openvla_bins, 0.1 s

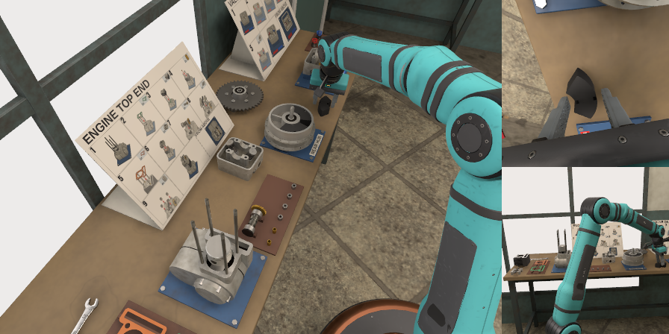R 247 -219 1124, 5 48 88, -96 -22 17, 49. Base. Camera 754, 1 -64 -77

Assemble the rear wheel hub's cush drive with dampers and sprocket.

128 128 128 128 128 128 21 128 128 128
